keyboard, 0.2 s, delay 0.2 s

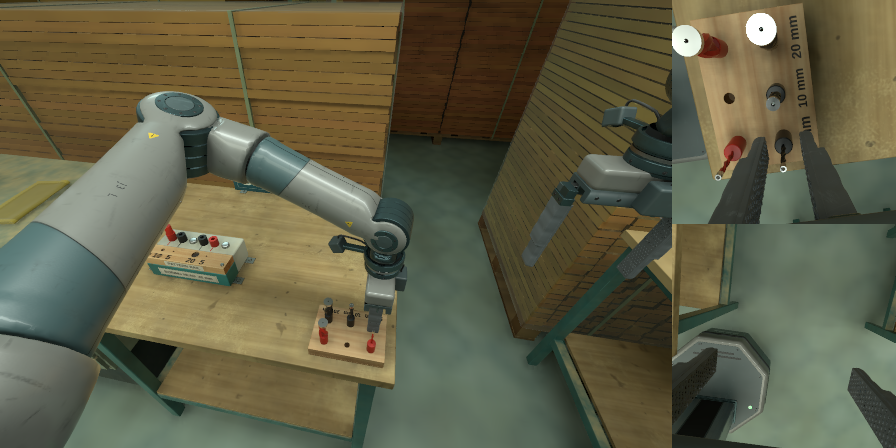R 376 324 297, 0 100 0, 98 0 -18, 128. L 81 540 333, 0 100 0, 18 0 98, 32. Base. Camera 603, 0 64 77, 100 0 0

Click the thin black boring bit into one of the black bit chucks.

L> f1
